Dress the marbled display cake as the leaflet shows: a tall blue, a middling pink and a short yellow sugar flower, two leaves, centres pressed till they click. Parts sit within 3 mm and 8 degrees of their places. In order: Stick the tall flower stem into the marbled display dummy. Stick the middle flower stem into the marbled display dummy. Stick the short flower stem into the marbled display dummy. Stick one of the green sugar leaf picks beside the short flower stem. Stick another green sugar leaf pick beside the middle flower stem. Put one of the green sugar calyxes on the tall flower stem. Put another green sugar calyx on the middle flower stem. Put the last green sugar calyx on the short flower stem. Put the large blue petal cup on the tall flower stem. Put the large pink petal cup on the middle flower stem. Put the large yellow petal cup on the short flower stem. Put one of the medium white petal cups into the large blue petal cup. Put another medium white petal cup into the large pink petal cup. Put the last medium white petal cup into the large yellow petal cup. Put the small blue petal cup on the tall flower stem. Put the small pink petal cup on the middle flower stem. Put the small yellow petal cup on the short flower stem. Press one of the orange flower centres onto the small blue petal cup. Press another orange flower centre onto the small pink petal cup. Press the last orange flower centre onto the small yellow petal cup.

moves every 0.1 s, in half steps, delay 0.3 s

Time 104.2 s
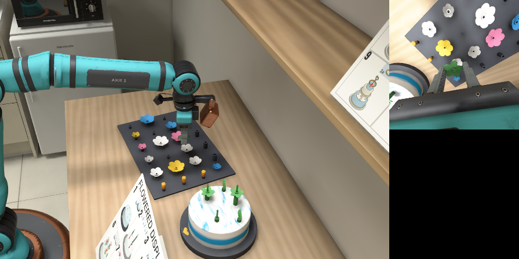C538 R496717509500600501499499600038

R540476372498518500500
R540478372500516500500
R539480371500516500500
R540486372500516500500
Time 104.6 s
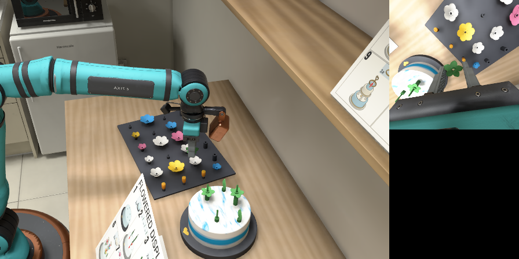C538 R502713490500600500508500600038

R539490371498516498500
R538494371498518498500
R539498372498518498500
R539506374498516500500
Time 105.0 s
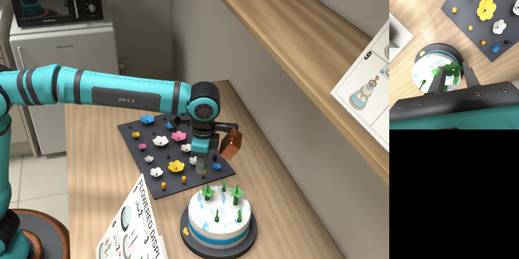C538 R510709466500600501519499598038

R535514381500514500500
R528526409
R517532440
R508524472
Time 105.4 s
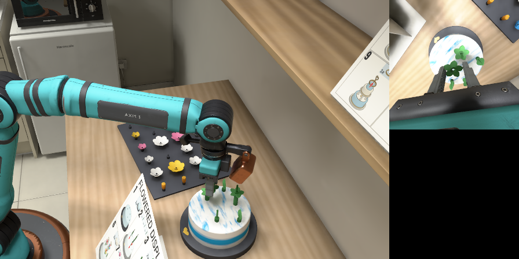C538 R517710444500600500528500596038

R501512489
hold
hold
hold
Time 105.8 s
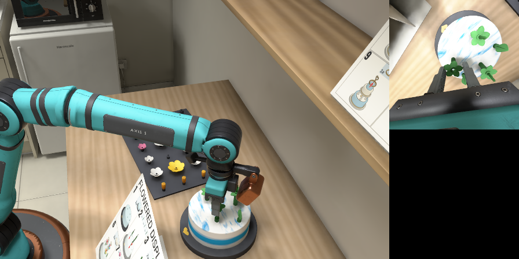C538 R520715434500600501531499595038

hold
hold
R499496504
R498496507
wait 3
R498504501
